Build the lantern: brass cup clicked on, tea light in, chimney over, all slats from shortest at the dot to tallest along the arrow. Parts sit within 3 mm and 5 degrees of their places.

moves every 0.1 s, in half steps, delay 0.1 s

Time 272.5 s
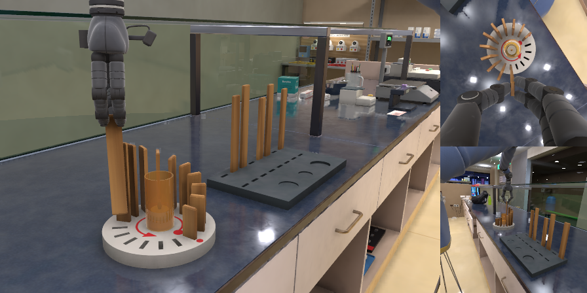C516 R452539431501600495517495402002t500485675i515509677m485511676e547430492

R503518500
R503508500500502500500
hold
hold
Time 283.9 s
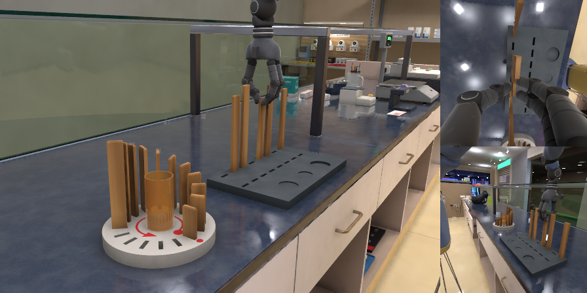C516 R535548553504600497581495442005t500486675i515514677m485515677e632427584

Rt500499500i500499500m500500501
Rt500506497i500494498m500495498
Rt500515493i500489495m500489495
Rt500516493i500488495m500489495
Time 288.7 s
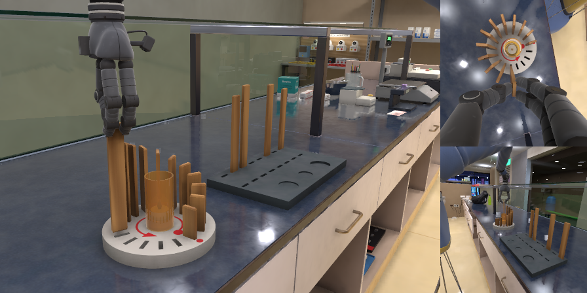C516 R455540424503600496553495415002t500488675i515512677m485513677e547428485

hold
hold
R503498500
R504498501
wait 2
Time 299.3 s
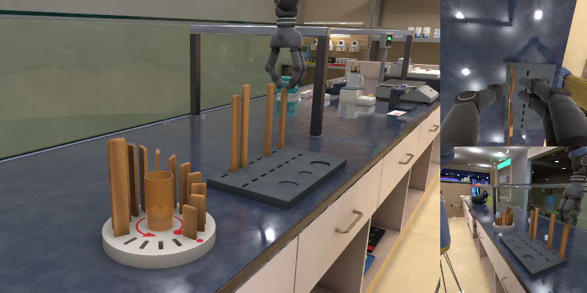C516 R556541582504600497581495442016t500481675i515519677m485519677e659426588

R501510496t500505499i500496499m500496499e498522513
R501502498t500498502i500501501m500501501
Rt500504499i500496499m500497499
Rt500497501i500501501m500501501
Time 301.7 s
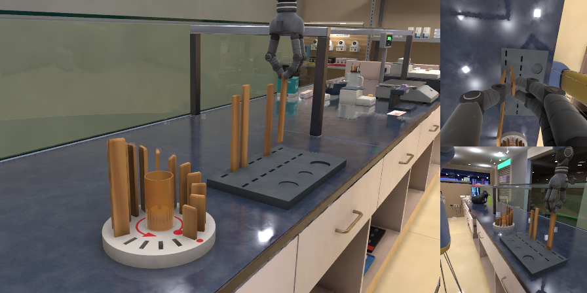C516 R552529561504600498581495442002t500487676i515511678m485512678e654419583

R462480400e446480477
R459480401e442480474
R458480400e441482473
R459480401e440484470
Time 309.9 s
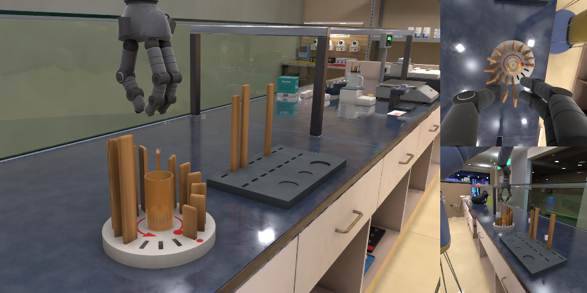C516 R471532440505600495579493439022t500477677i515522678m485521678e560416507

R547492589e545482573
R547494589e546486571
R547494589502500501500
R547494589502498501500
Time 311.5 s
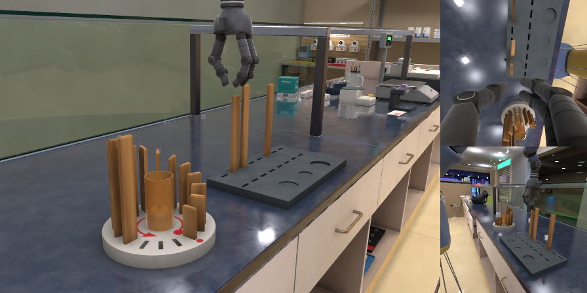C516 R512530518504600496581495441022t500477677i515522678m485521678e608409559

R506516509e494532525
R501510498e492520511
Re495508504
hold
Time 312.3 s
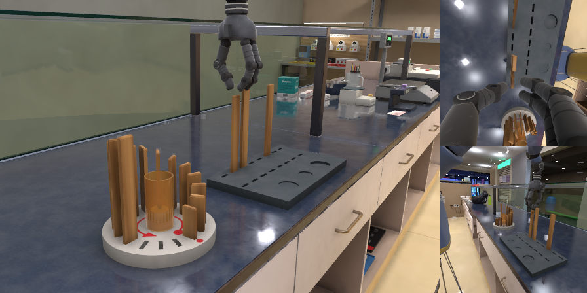C516 R514533523504600497581495441022t500477677i515522678m485521678e610414565

hold
hold
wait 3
R499496494
hold
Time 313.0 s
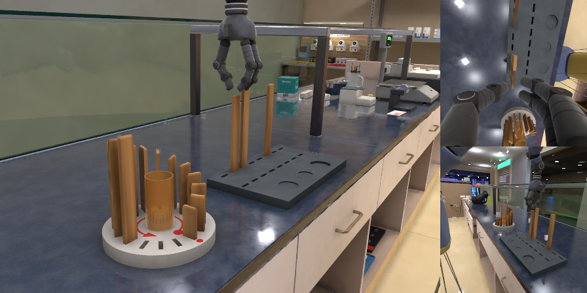C516 R514533523504600497581495442022t500477677i515522678m485521678e610414564

hold
hold
R501510498t500502499i500498499m500498499
R501522496500502500500t500506499i500495499m500496499
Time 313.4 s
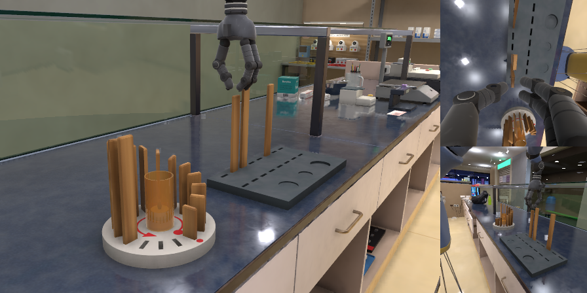C516 R514533523504600497581495442022t500477677i515522678m485521678e609414564

R501530496t500502499i500498499m500498499
R500528497t500507498i500495499m500495499
R500522497t500501500i500499500m500500501
R501512496t500507498i500495499m500495499
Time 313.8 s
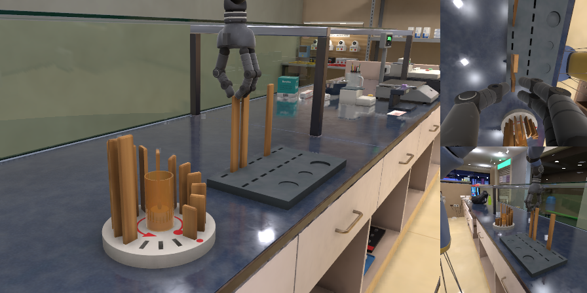C516 R513539523504600497581495441015t500481675i515518677m485518677e607418566

Rt500499500i500500501m500500501
R502498497t500497502i500501501m500501501
Rt500499502i500499501m500498501
Ri500496501m500496501
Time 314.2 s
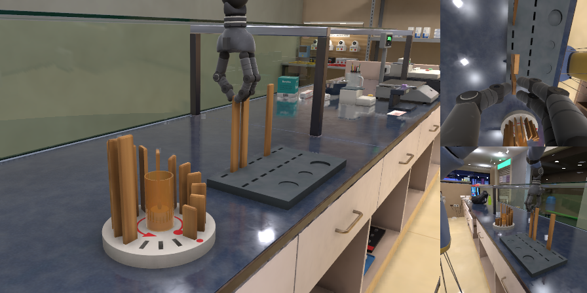C516 R513541522504600497581495441010t500484675i515516678m485517678e607419567

Rt500504500m500495500
Rt500504500i500495500m500494500
Rt500504500i500494499m500494499
Rt500502499i500497499m500497499
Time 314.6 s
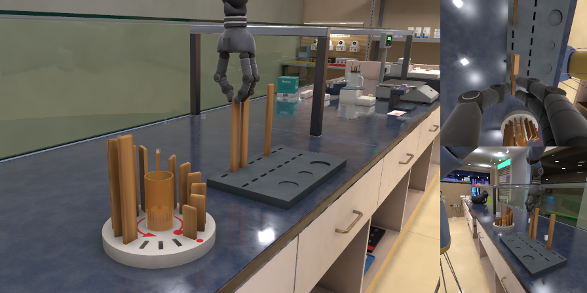C516 R513541523504600497581495441006t500485676i515513679m485513679e607419567

Rt500509495i500492496m500493496
Rt500517492i500487494m500488494
R501496496t500519491i500486494m500486494
R501486496m500486494
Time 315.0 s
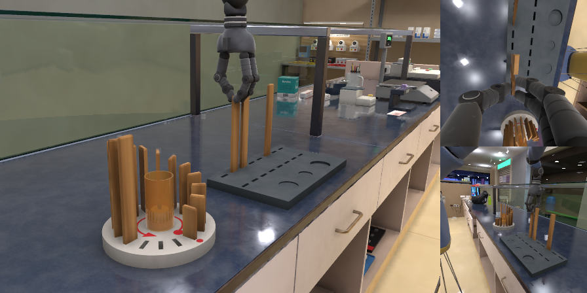C516 R513541523504600497581495441003t500486676i515511678m485511678e607419567

R501474496
R501456496
R500444490e510472482
R494444467500498500500
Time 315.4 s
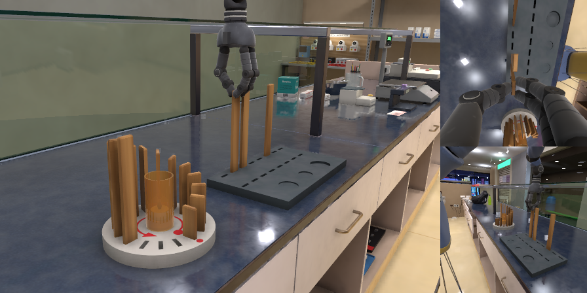C516 R513536522504600497581495441002t500487676i515511678m485511678e608417566

R485450441500494500500
R478456419501492498500
R474456404501492498500
R474458397500492500500e460476443
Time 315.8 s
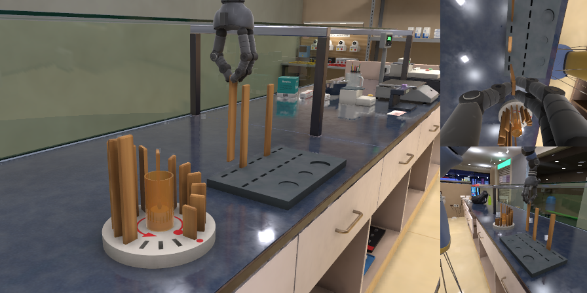C516 R509524508504600497583495445002t500487676i515511678m485511678e602409554

R474460397500492500500e461476441
R476460395500492500500e458480441
R474462397499490502500e458484441
R474464397499490502500e460486438
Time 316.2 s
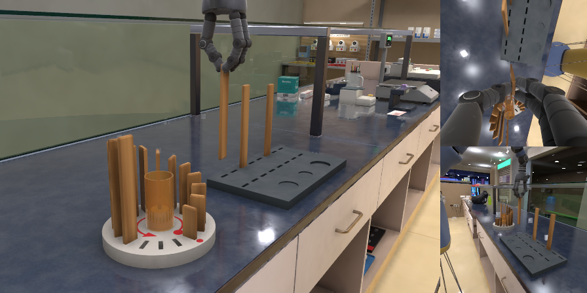C516 R504516489505600498586495450002t500487676i515511678m485511678e596404543

R474464397500492500500e458486434
R476466395500492500500e458488431
R474468394499490502500e462490429
R474474394497490500500e460494428
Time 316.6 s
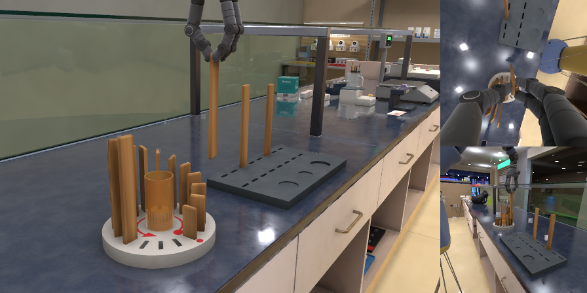C516 R498509466505600498590495456002t500487676i515511678m485511678e587400528

R475480392498492499500
R472498393500492500500
R470514393499490502500
R465530400499490502500
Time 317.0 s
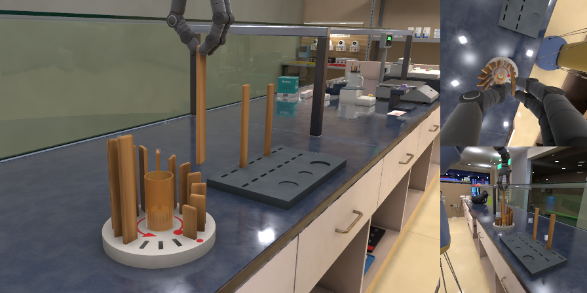C516 R492506442505600499592495462002t500487676i515511678m485511678e577399510

R459540408499490502500e445530425
R450552421499488502500e445536425
R440558436499488502500
R438560457499490502500
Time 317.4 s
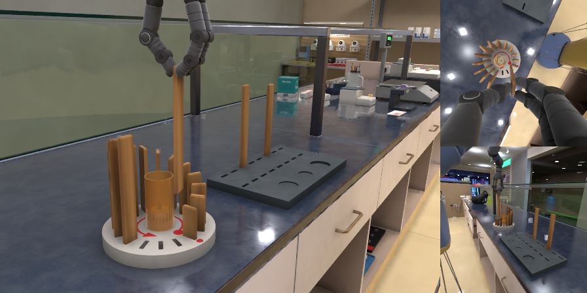C516 R482515422505600499595494470002t500487676i515511678m485511678e565405492

R442558472500492503500
R460552484
R479546492499498502500
R491532499499498502500
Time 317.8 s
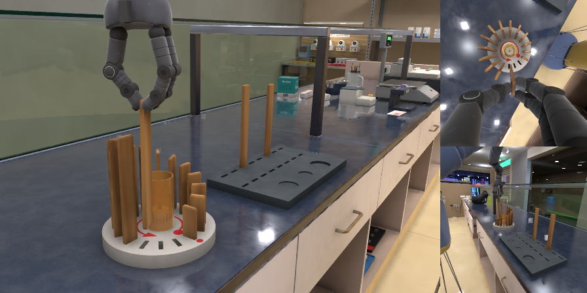C516 R470528415506600499597494476002t500487676i515511678m485511678e555415481

R499520502
hold
hold
R503498500
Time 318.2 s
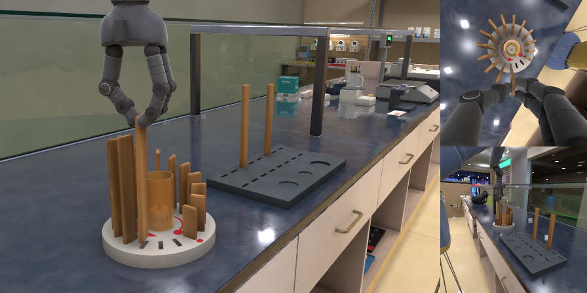C516 R468534415505600499597495477002t500487676i515511678m485511678e553418481

hold
hold
hold
hold
R503498502
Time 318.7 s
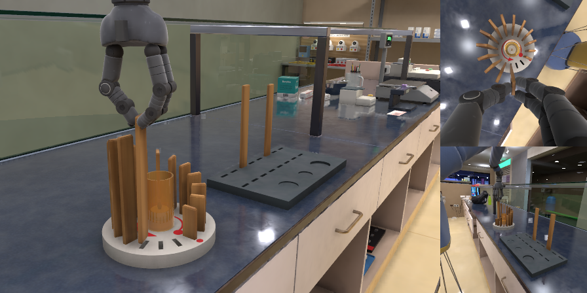C516 R468534415505600499597495477002t500487676i515511678m485511678e553418481

hold
R503496500
hold
hold
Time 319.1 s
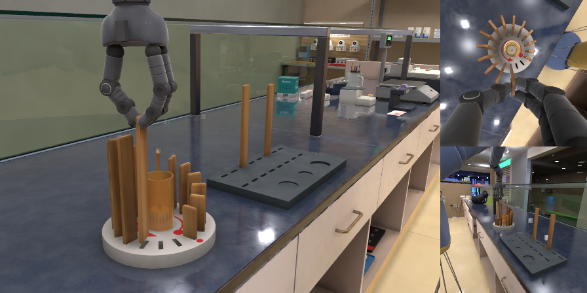C516 R469534415505600499597495477002t500487676i515511678m485511678e553418482

hold
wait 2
R501500498500502500500
R501506498500508500500
R503508500500510500500
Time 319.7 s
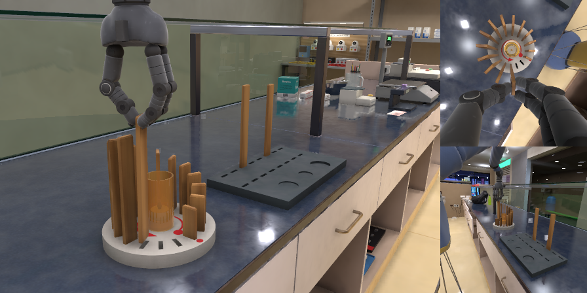C516 R469534415505600499597495476002t500487676i515511678m485511678e553418482

R503506500
R503504500
R501504498
R501504498
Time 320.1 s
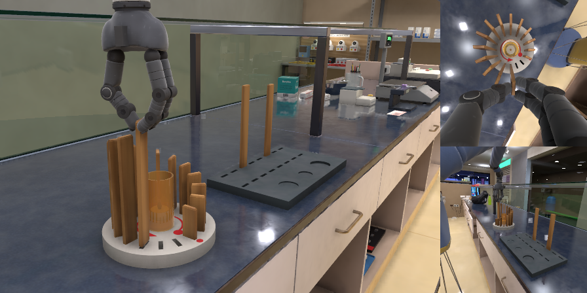C516 R469536415505600498596495472002t500487676i515511678m485511678e552420483

R503504500
R503504500
R501506498
R500508500
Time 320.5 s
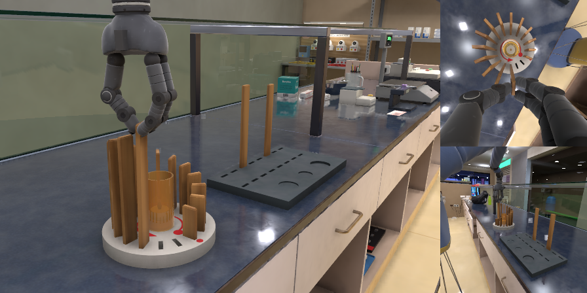C516 R468537415505600498596495472002t500487676i515511678m485511678e551420483

R498508499
R498508499
R500508500500500497500
R501506498
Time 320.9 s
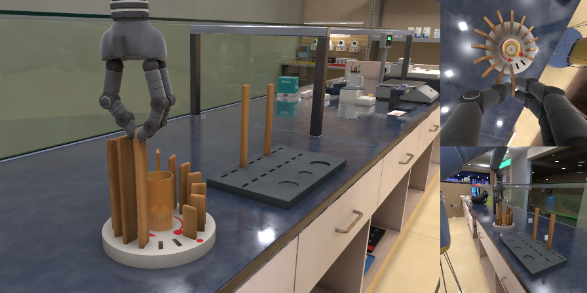C516 R468540415506600498596494472002t500487676i515511678m485511678e550422483

R501506498500500500500
hold
R503500500
hold
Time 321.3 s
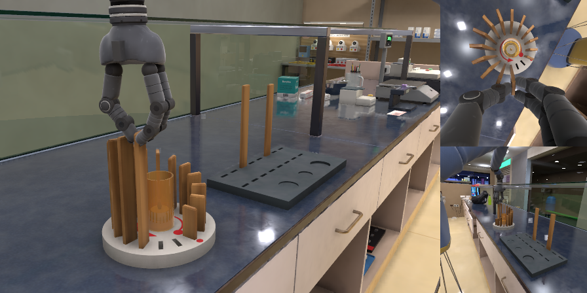C516 R468541415506600498596494472002t500487676i515511678m485511678e549423483

hold
Rt500512495i500491496m500491496
R501496498t500503499i500498499m500498499
R502494497t500499500i500501500m500501500
R502492497
R502488494t500498500i500501500m500501500
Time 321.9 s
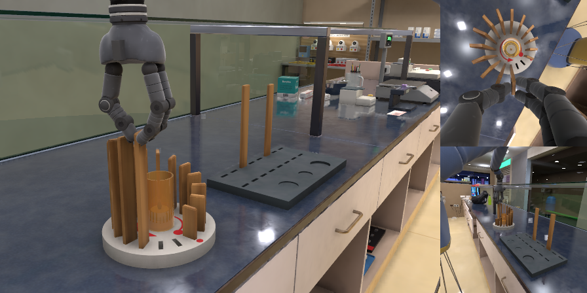C516 R468541415506600498596494472005t500485676i515512678m485513678e549423483

R500486493t500498500i500502500m500502500
R500482493t500492500i500509500m500509500
R501478496m500508500
R503472500t500495500m500506500
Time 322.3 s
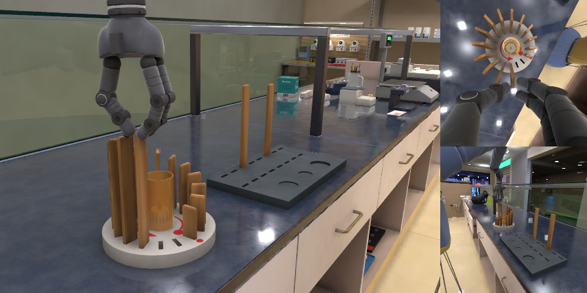C516 R467538413506600498596494472014t500480676i515517678m485518678e550422481

R505468503
R514466522500502500500e517476514
R525468544
R537474570500504500500
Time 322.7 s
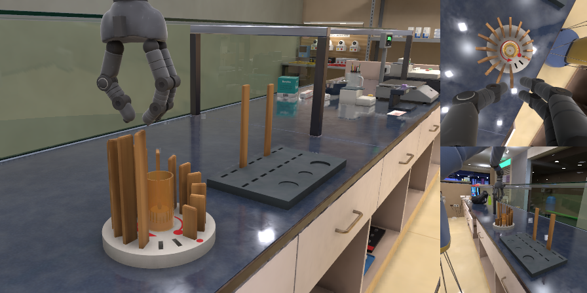C516 R469531417506600498596494472022t500477676i515521678m485521678e553418482

R546482588500506500500
R548488595500506500500
R548492595500506500500
R549492590501506498500e540488582
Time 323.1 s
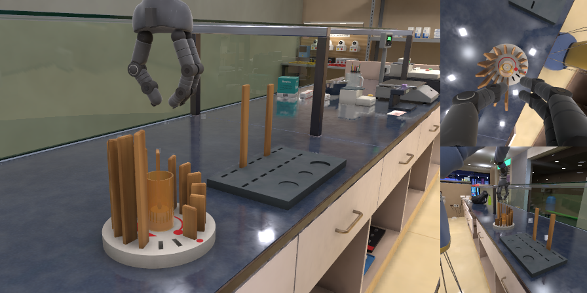C516 R479528436505600498594495468022t500477676i515522678m485521678e561412501

R547492589501506498500e543488574
R547494589501506498500e545490575
R548496592501506498500e548494575
R548494592501508498500e550494572
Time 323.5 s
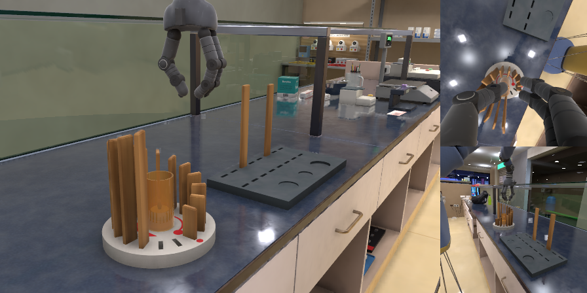C516 R490527457505600498593494463022t500477676i515522678m485521678e572409520

R546494591501506498500e551496570
R547494589501506498500e554498567
R547496589501506498500e556498563
R547494589500506500500e559498563
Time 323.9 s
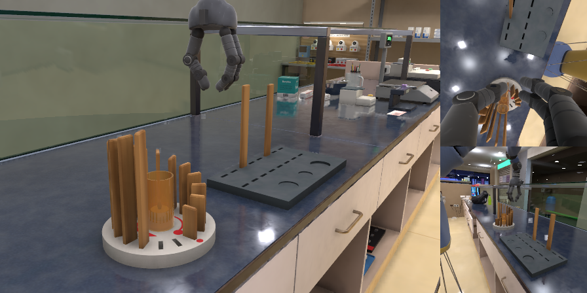C516 R500526478505600497591494458022t500477676i515522678m485521678e585408537

R546494591502506501500e560500561
R546496591503506500500e560504557
R546496591501506498500e561504552
R547494589501506498500e564504552
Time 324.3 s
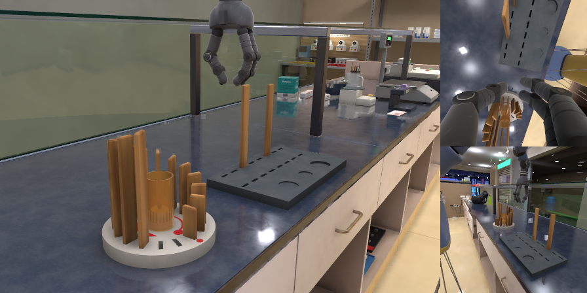C516 R511526499504600497589495454022t500477676i515522678m485521678e600408551

R547494589503508500500e563506549
R547496589503506500500e563508546
R546494591501506498500e565508543
R546494591501506498500e565510540
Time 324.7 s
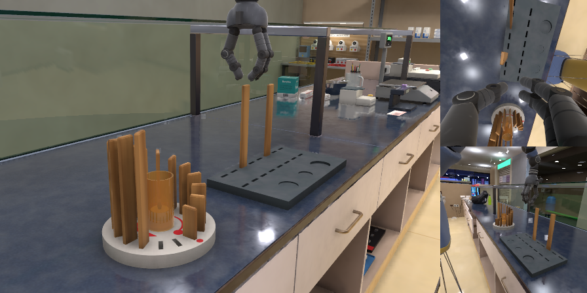C516 R521525520504600497586495450022t500477676i515522678m485521678e615409563

R546496591503506500500e563512539
R547496589503506500500e562512536
R547498589501506498500e560512532
R547500589501506498500e559514531
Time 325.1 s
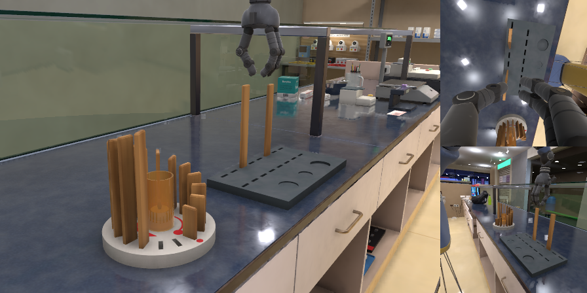C516 R532525541504600496584495446022t500477676i515522678m485521678e631411572

R545502585503506500500e555518529
R539508574503506500500e543520525
R529514557e530518521
R515518530503502500500
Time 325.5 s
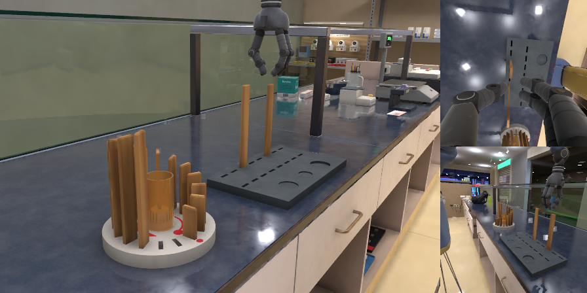C516 R541527560504600496582495442022t500477676i515522678m485521678e644415578

R506518509
R501508498
hold
hold
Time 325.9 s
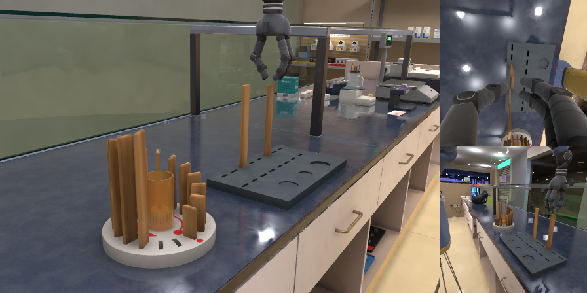C516 R542530563504600497581495442022t500477676i515522678m485521678e645417580

R502496497
hold
R501496496
R499496494
hold
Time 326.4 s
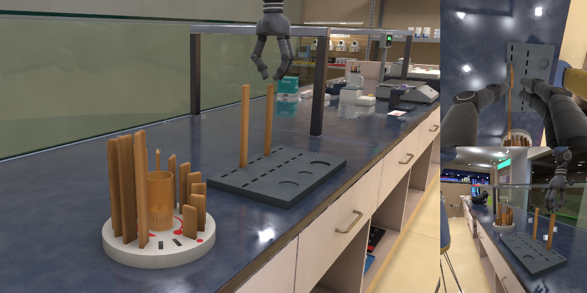C516 R543530563504600497581495442022t500477676i515522678m485521678e646417580

hold
hold
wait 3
R500510497t500501500i500498500m500498500
R500522497t500505499i500495499m500495499
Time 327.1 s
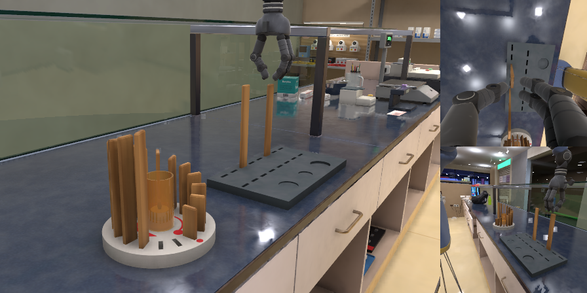C516 R542530562504600497581495442022t500477676i515522678m485521678e645417580

R498528499t500501500i500498500m500498500
R500528497t500506498i500495498m500495498
R502522497t500501500i500499500m500499500
R502512497t500504499i500496499m500496499
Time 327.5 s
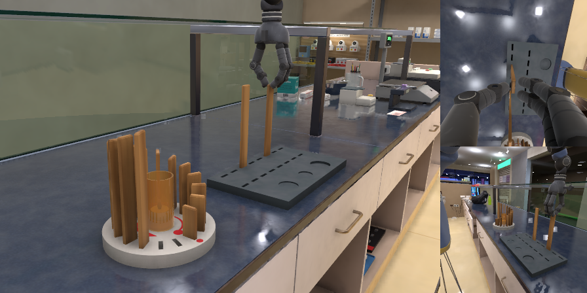C516 R542537562504600497581495442014t500481675i515517677m485517677e644420582

Rt500508497i500493498m500493498
Rt500498501i500501501m500501501
Rt500500502i500499501m500499501
Rt500499501i500501501m500501501
Rt500509497i500493498m500493498
